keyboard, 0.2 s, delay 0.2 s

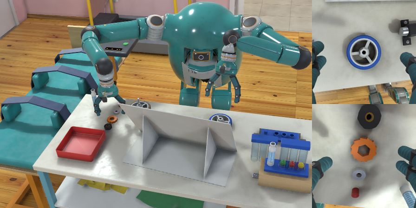R -284 1075 1435, -3 100 1, -100 -3 4, 93, tips 0 -55 146, 12 55 147, -12 55 147. L 201 977 1368, -19 91 -38, -90 0 44, 110, tips 0 63 148, 12 -64 148, -12 -64 148. Base. Camera 1128, -4 59 81, 100 8 0

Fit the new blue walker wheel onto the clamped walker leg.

R> d11 r35 s1 k2 e1 z16 thumb 0 -1 0 L> f13 x8 thumb 0 -10 3 index 0 8 2 middle 0 8 2
